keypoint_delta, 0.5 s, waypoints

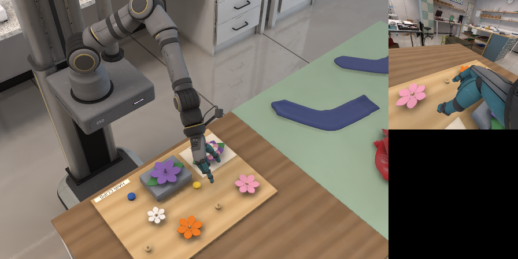R 52 997 743, 54 83 -15, -30 3 -95, 42, tips 13 3 105, 13 78 107, 5 37 61. Base. Camera 1083, -1 74 67, 100 1 0

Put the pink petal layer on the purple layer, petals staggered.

R559533480502493532531490518t500498500i500502498m500500502 B500500500
